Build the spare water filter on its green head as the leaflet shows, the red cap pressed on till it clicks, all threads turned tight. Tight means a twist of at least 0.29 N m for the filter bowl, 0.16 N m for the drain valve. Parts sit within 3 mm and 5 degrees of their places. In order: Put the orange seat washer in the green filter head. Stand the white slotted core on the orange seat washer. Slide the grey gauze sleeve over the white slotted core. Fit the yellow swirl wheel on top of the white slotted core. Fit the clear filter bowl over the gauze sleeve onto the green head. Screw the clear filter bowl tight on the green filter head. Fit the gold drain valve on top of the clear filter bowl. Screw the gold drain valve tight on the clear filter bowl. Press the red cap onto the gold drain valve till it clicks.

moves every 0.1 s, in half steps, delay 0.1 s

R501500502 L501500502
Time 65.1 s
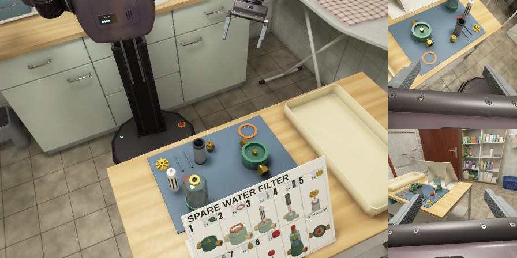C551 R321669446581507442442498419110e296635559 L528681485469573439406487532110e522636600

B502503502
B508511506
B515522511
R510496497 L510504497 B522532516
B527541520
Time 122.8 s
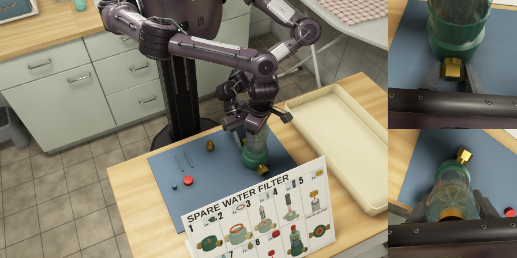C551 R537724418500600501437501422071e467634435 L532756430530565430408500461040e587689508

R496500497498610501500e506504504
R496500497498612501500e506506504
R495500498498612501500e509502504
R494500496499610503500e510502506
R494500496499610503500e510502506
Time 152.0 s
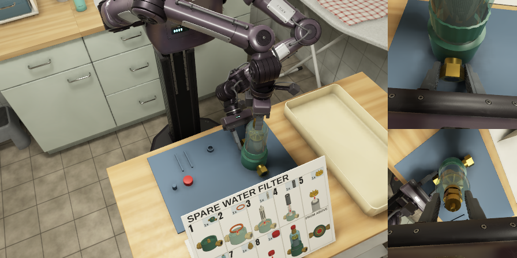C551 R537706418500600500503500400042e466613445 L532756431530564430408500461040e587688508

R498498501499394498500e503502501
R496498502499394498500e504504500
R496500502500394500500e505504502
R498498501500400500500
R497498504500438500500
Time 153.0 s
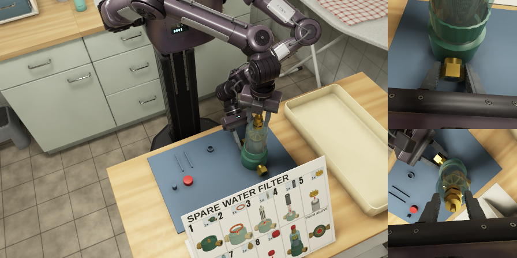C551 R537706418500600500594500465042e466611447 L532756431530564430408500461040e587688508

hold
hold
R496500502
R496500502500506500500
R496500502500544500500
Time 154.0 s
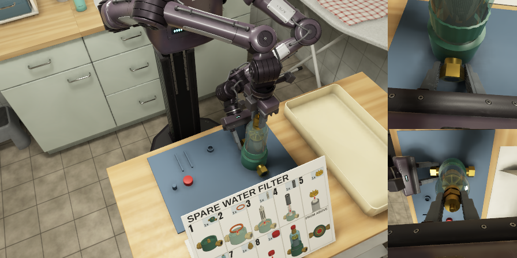C551 R537706418500600500537500407028e466616443 L532756431530564429408500461040e587688508

R495500503500608500500
R495500503500608500500e504516494
R495500503500606500500e505504502
R495500503500606500500e505502502
R495500503500606500500e508502503
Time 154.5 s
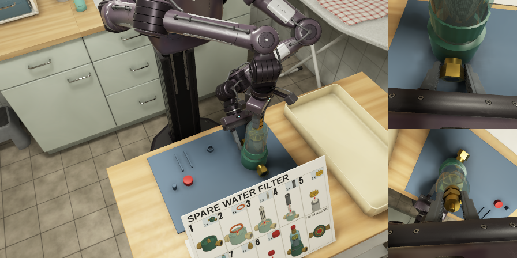C551 R537706418500600500441500419028e465620440 L532756431530564429408500461040e587689508

R495500503501606502500e508504503
R495500503501606502500e508506503
R495500503499606503500e509504504
R496500505499606503500e507504505
R496500505501606502500e509504504
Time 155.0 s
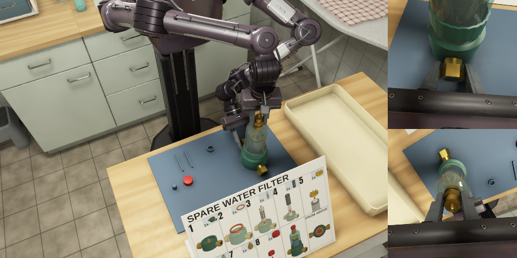C551 R537706418500600500400500507028e465621440 L532756431530564429408500461040e587688508

R496500505500606500500e508506503
R496500505500606500500e508504503
R495500503501606502500e506504504
R497500504501606502500e509504504
R497500504500606500500e505506502
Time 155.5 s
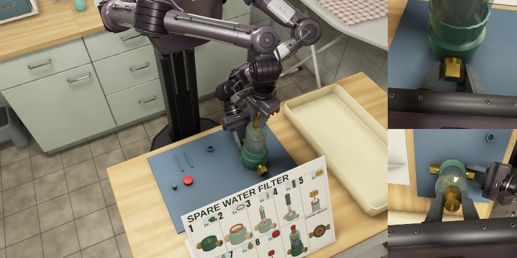C551 R537706418500600500452500588028e466621440 L532756431530564430408500461040e587688508

R497500504500606500500e505504502
R496500502500606500500e505504502
R496500502500606500514e503504501
R496500502500606500500e504506500
R496500502500600500500
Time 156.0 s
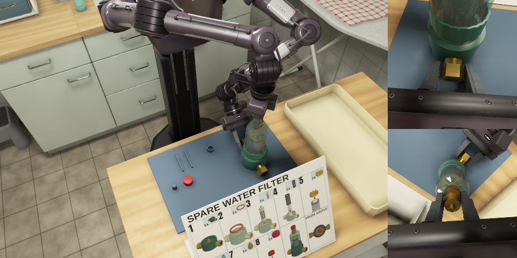C551 R537706418500600500549500587028e466621440 L532756431530564429408500461040e587688508

R496498502500562500500
hold
R496498502500504500500
hold
hold
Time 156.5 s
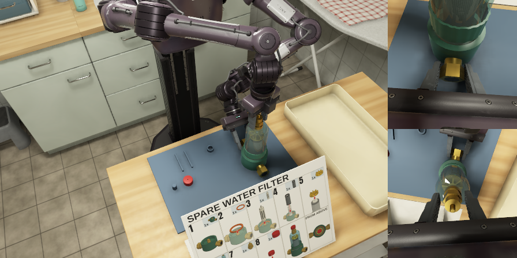C551 R537706418499600500578500563042e466623439 L532756431530564429408500461040e587688508

hold
R496498502499454498500
R496498502499410498500e506478515
R496498502500394500500
R496498502500394500500
R496498502500394500500
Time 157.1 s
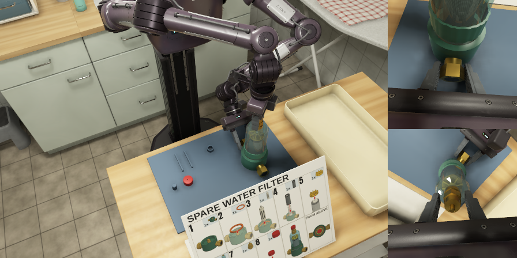C551 R537706418500600500535500594042e466619441 L532756431530564429408500461040e587689508

R496498502500394500500e509476522
R496498502500394500500e506484517
R496498502500394500500e505498504
R496500502502394499500e504502500
R498500501502394499500e503504501
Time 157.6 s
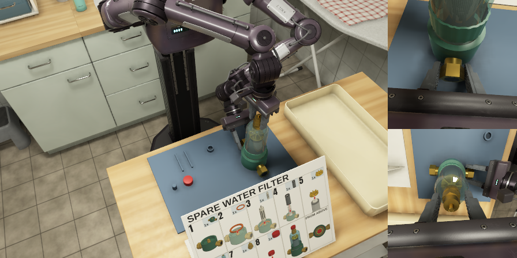C551 R537706418499600500439499580042e467614445 L532756431530564429408500461040e587689508

R498498501499394498500e502506499
R496498502499394498500e503502501
R496498502500394500500e503502501
R496498502500394500500e504504500
R498500501500394500500e503504501
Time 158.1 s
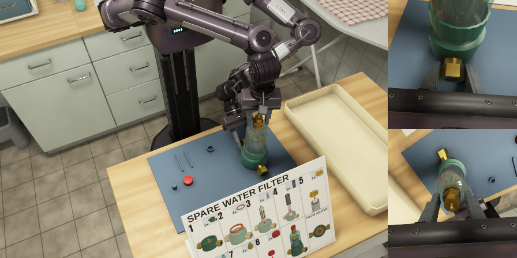C551 R537706418500600500400500491042e466614445 L532756431530564429408500461040e587688508

R496500500500394500500e503504501
R496498502500394500500e503502501
R496498502501394497500e502502499
R496498502501394497500e503506496
R496498502500394500500e504504500
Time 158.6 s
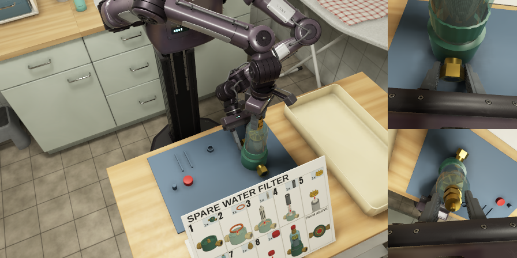C551 R537706418500600500454500411042e466613445 L532756431530564429408500461040e587688508

R498498501500394500500e505504502
R498498501500394500500e504502503
R496500502500392500500e504502503
R496498502500394500500e502504499
R496498502502394499500e504506498
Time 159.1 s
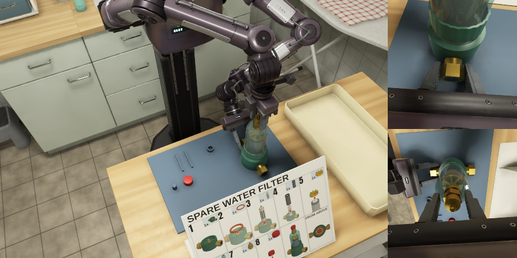C551 R537706418500600500551500414042e466613446 L532756431530564429408500461040e587688508

R498498501502400499500
R496500502499438498500
hold
R496498502500498500500
R498498501500500500477
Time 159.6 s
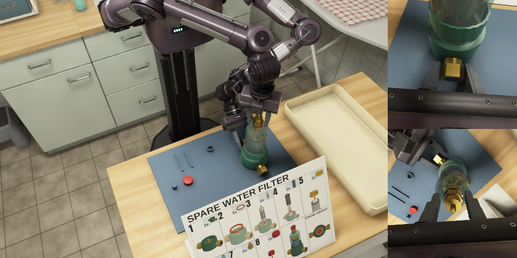C551 R537706418500600500594500465042e466611447 L532756431530564429408500461040e587688508

hold
hold
hold
hold
hold
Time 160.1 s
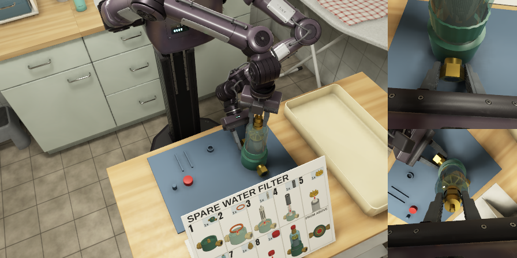C551 R537706418500600500594500465031e466612447 L532756431530564429408500461040e587688508

R495498503500508500500
R496498502500546500500
R496498502500586500500
R496498502500606500500
R496498502500610500500
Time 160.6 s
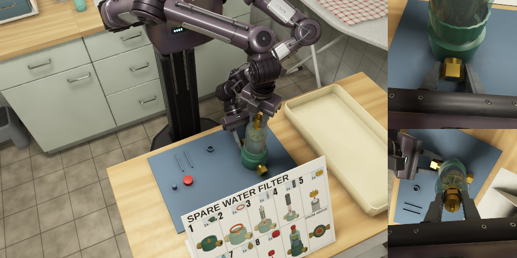C551 R537706418500600500570500428031e466614445 L532756431530564429408500461040e587688508

R495498503500610500500
R495498503500608500500
R495498503500608500500
R495498503501610502500e508514498
R495498503500610500500e509502504
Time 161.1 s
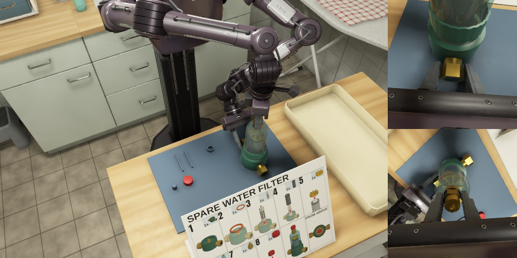C551 R537706418500600500474500403031e465621440 L532756431530564429408500461040e587688508

R496498505500608500500e507500505
R495498503500608500500e509502504
R496498502501608502500e510502506
R496498502501608502500e507504505
R496498505500608500500e506502504
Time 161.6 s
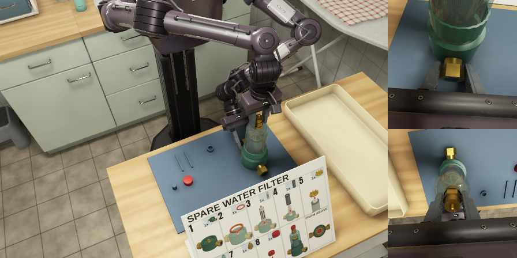C551 R537706418500600500404500473031e465621440 L532756431530564430408500461040e587688508

R495498503500610500500e505504502
R495498503500610500500e508504503
R496498505501610502500e509504504
R496498505501610502500e508506503
R496498505500608500500e505504502
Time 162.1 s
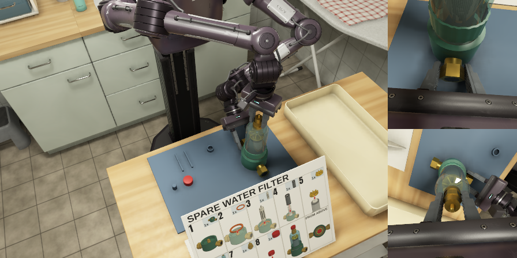C551 R537706418500600500428500569031e466621440 L532756431530564429408500461040e587688508

R496498505500608500500e506502504
R496498502501610502500e507502505
R496498502501610502500e507502505
R495498503500610500500e505504502
R496498502500602500500e504506500
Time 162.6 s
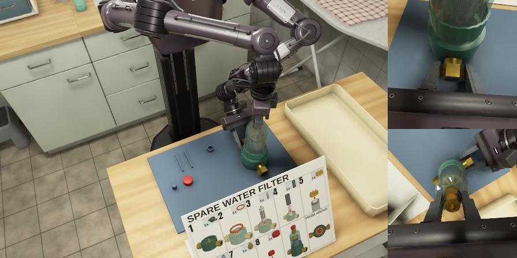C551 R537706418500600500522500597031e466621440 L532756431530564429408500461040e587688508

R496498502500564500500
hold
hold
hold
R496498502500530500500e505500504
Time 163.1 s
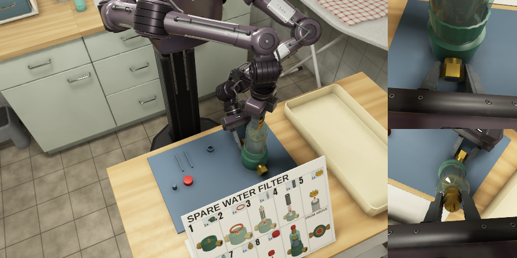C551 R537706418500600500557500582031e466621440 L532756431530564429408500461040e587688508

R496498502500560500500e506502504
R496498502500570500500
R496498502500564500500
R496498502500542500500
hold
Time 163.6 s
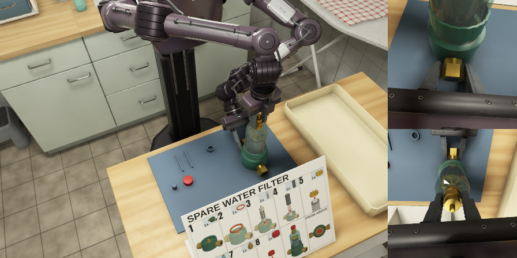C551 R537706418500600500589500546032e466623439 L532756431530564429408500461040e587688508

R496498502
hold
R496498502500502500519 L498498501500498500526
hold
hold
hold
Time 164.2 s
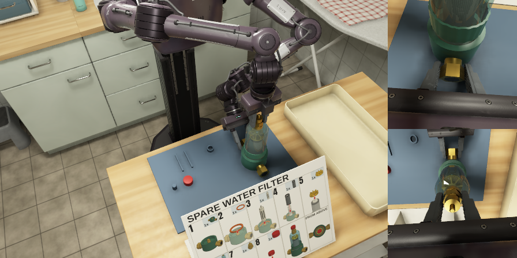C551 R537706418500600500590500543031e466623439 L532756431529564429408500461040e588688508

hold
hold
R496498502500492500500 L496498506
R496498502500454500500e505488511 L492490515
R496498502500412500500 L487478523
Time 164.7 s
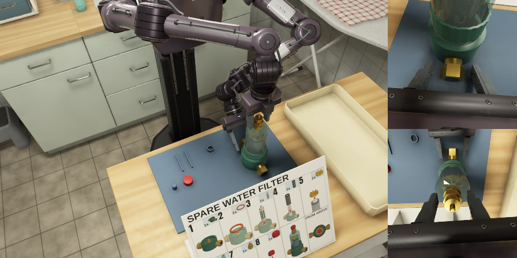C551 R537706418500600500588500548050e466623439 L532756431530564430408500461066e587688508

R496498502500394500500 L477470530500504500500
R496500502502390499500 L468464530500506500492
R496500502501390497500e506474520 L446462517499512498500
R496498502499390498500 L421462500499518498500
R494496501500390500500e506486515 L407466485500524500500
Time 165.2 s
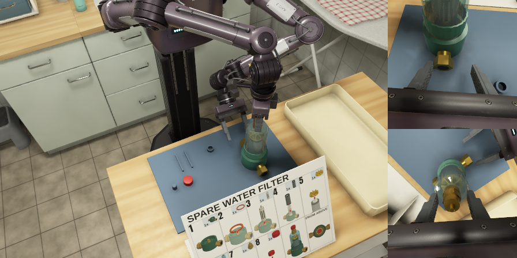C551 R537707418500600501506499600050e466616443 L523747436525564427405500467060e587681500

R496498502500390500500e505500504 L400472472498526501500
R499500503499390498500e504504500 L401480461498528501500
R498500501499390498500e503502501 L401486452498528501500
R496498500500390500500e503502501 L407496446500528500500
R496498502500390500500e504504500 L411504440499528498500e439572518
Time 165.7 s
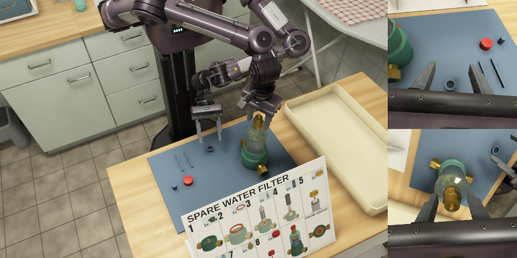C551 R537707418500600500417500556050e466614445 L496741426506564423400500492058e577693498

R496498502500390500500e504502500 L423516438497526499500e439558513
R496496502500398500500e504500503 L437522438498524501500e446542505
R498482501500436500500 L459526447498518501500e462526501
R498468501499478498500 L478524462498512501500
R495454498496494497500 L491518478
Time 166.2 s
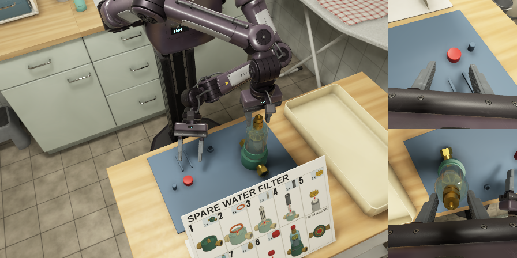C551 R537704418500600500402500479050e467613446 L480746410491563423401500512058e562707499

R487450493493494495500 L495510487
R471452474485490492500 L497504495
R455458456478486489500
R447464444476482488500
R445470441475480486500
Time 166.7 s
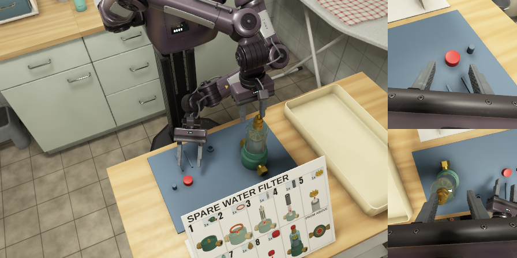C551 R530692411508599487405503469050e456604446 L479748407489563423401500513058e560707499

R446476442474478484500
R448480446472478485500
R448482446472480485500e408508475
R448482446472480485500e402524467
R445484445474480484500e400530472
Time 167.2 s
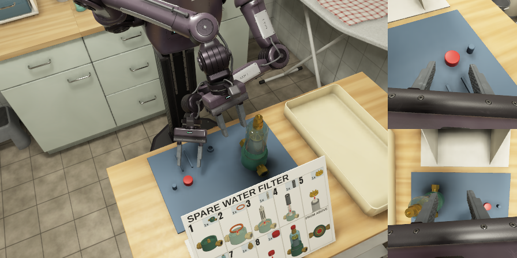C551 R515686395526590466414506449050e432599442 L479748407489563423401500513058e560707499

R445486445474480484500e399540478
R446486447473480487500e399554478
R448486448476480488500e401564483
R454488454478484489500e418560490
R461492464485490492500e437552496
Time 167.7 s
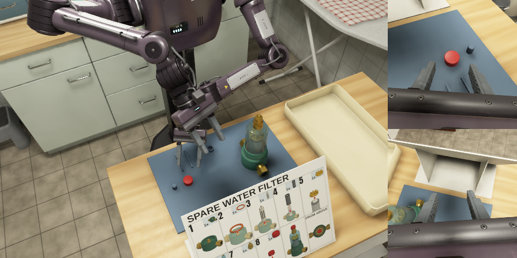C551 R500683379545576453426502433050e403611437 L479749407490563423401500513058e560707499

R477492478490492494500e458540497
R489494488494496496500e479524498
R495496496e494512496
hold
hold
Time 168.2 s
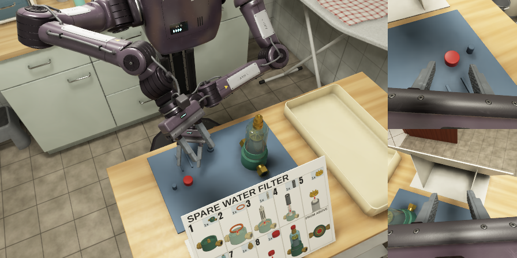C551 R495682374550571450429500430050e392620437 L479748407490563423401500513058e560707499

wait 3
R503498505
R505498504 L504498503
R505498504
hold
hold
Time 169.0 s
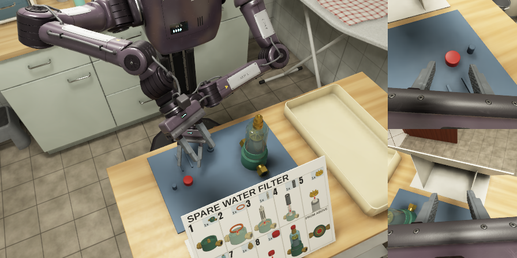C551 R496682374550571450429500430050e392620436 L479748407490563423401500513058e560707499

hold
L499508489500502500500
L496520475
L495530464
L493532461
L497524468
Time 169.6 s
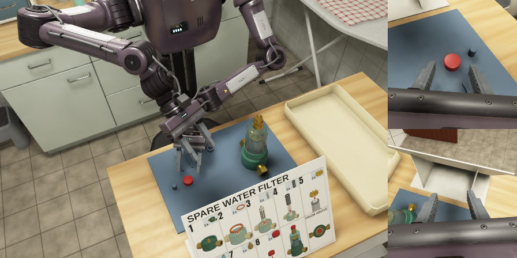C551 R496682374550571450429500430050e392620436 L478753402489563423401500514058e557708497

L499514480
L501506493
hold
hold
L499498503500500500465
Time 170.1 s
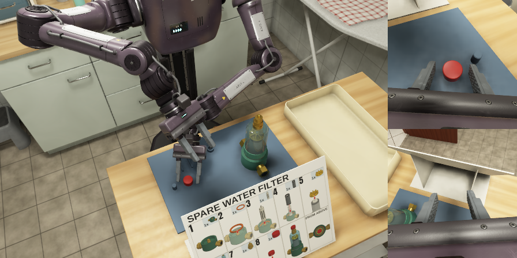C551 R496682374550571450429500430050e392620436 L478757396489563423401500514058e553708495

hold
hold
hold
hold
hold
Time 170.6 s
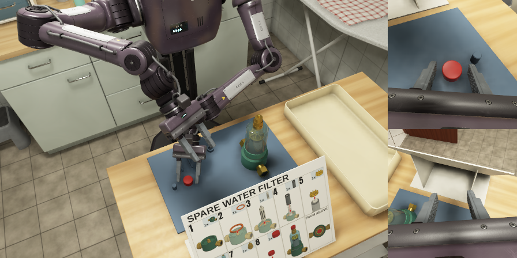C551 R496682374550571450429500430050e392620436 L477757396489563423401500514047e553708495

hold
hold
hold
Le508486485
Le515466468
L501498502e516456460
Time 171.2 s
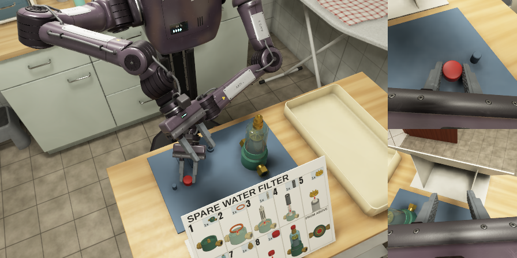C551 R496682374550571450429500430050e392620436 L477757397489563423401500514033e554707494

Le513452460
Le509452460
Le505450461
L501484502
L502468504
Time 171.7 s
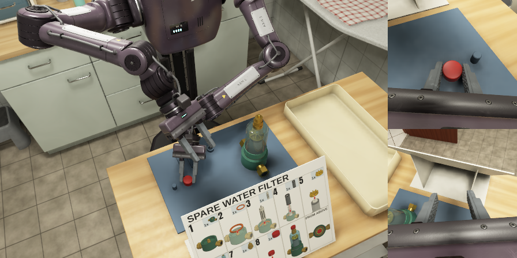C551 R496682374550571450429500430050e392620437 L477757396489563423401500514033e557693483

L507446505500502500500
L515422508500504500500
L528410510500504500500
L537406515500506500500
L548406518500506500500
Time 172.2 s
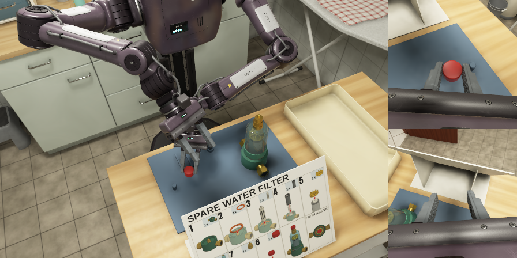C551 R496682374550571450429500430050e392620437 L481741398487563423401500517033e564690484

L556410521500506500500
L561416523500506500500
L565420525500506500500
L570424527500504500500e543476527
L575426527500506500500
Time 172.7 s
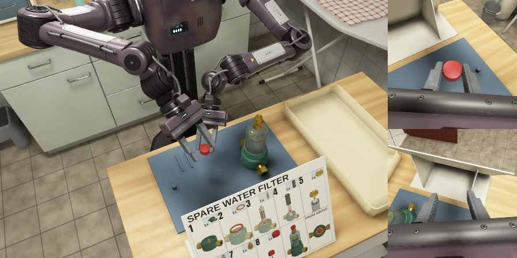C551 R496682374550571450429500430050e392620437 L496717403483563424403500523033e577688493

L577430528501506502500
L578434530503506501500
L581438530502506499500
L584442531500506500500e554452558
L583450530
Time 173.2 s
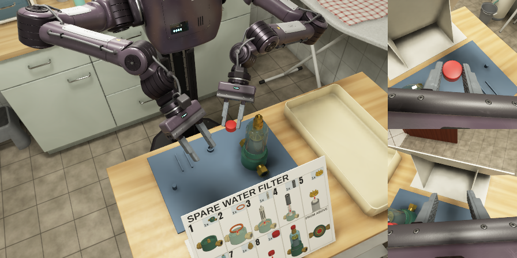C551 R496682374550571450429500430050e392620436 L517698410479563425404500528033e590679503

L577462528500504500500
L561480523
L542498517500502500500
L521510510500502500500
L506512504
